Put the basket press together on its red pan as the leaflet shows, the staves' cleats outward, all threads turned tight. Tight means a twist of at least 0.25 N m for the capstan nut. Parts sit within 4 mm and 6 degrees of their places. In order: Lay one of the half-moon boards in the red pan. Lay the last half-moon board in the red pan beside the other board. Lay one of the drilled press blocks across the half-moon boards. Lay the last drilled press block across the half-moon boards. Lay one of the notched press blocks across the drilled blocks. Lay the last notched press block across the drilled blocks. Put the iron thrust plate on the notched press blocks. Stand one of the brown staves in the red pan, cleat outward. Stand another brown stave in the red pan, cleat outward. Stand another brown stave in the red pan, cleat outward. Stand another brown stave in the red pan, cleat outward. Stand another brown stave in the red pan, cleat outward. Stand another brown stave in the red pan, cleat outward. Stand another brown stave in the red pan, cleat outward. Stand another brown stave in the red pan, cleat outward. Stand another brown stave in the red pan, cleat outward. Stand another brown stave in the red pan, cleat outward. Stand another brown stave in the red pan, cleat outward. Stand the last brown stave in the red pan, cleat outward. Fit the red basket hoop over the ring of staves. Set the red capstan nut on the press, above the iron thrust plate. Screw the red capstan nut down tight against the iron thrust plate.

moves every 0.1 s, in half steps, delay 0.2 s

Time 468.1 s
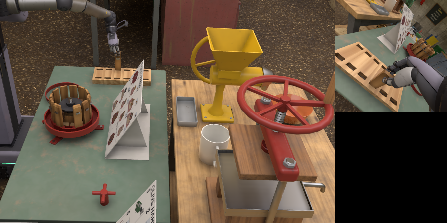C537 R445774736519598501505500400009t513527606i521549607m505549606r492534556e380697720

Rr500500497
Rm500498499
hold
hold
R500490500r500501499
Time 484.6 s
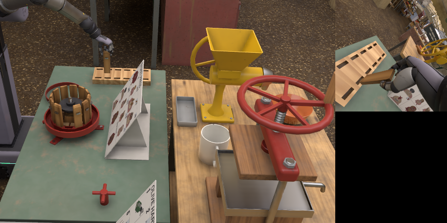C537 R434760710501600495600499503019t513517604i513560605m505537557r492535551e367669671

hold
hold
hold
hold
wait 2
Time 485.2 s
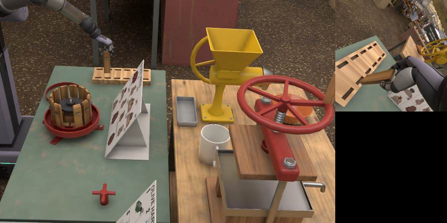C537 R434760710501600495600499503019t513517604i513560605m505537557r492535551e367669671

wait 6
R498512504500498500500
R500528506500496500500
R500540506
R498542504
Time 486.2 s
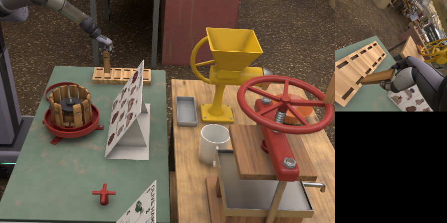C537 R434761710501600495600499503019t513517604i513560605m505537557r492535551e368670671

R497534503
R497522503
hold
R499504501
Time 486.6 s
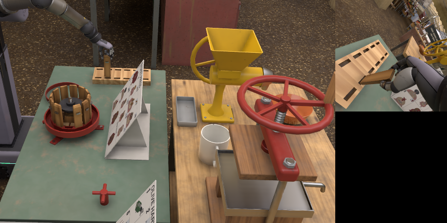C537 R434768710501600495600499505019t513517604i513560605m505537557r492535551e370675671

R499504501499500499500
R498506504
R498508507496500498500t499504499
R498508510494500500500
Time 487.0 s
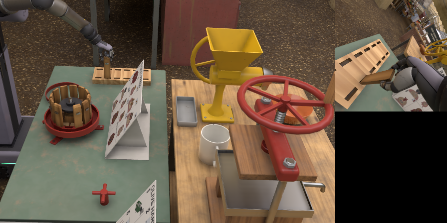C537 R434769710501600495600499505019t513517604i513560605m505537557r492535551e370676671

R498510513492500500500
R498512513492500500500
R498510510
R498506507494500500500
